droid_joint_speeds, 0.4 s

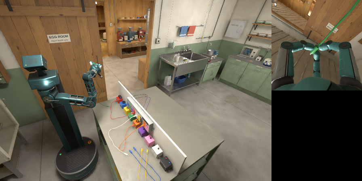R joints -68 68 117 62 -89 -84, -2 429 1460, -98 18 6, -18 -98 -1, 14, tips 0 -17 136, 13 8 135, -12 7 135. Torso joints 644. Base. Camera 1198 197 1943, -71 43 -56, 50 87 3

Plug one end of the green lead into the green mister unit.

[0.24, -0.15, 0.24, 0.47, -0.17, -0.03, 1.00, 0.000, 0.000, -0.003, 0.000, 0.000, 0.000, 0.000, 0.000, 0.000, 0.000, 0.000, 0.000, 0.000]
